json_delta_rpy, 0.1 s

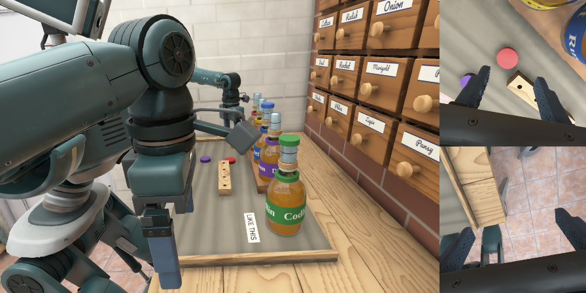R 310 -318 234, 0 0 -100, 0 -100 0, 110. L 405 326 130, 0 0 -100, 49 -87 0, 60. Base. Camera 371 -546 443, -2 93 -38, 100 0 -5

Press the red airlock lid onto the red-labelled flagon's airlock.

{"left": {"position": {"x": -3.0, "y": 1.3, "z": -18.8}}}
